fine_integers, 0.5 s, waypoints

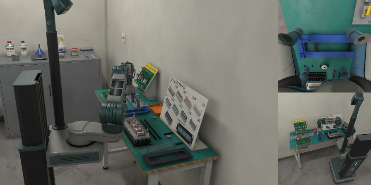R 372 432 64, 0 0 -100, 81 -59 0, 150, tips 0 -84 157, 84 0 158, 0 84 158, -84 0 157. Base. Camera 92 -1200 792, 20 91 -36, 98 -20 3
37179,43225,6439,28000,14204,-64,14963,0,-8442,15710,8425,0,15751,0,8421,15761,-8430,0,15734,0,0,0

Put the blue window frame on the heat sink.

37187,43288,1923,28037,14237,-22,15019,0,-8464,15704,8496,0,15712,0,8522,15746,-8490,0,15716,5,0,2
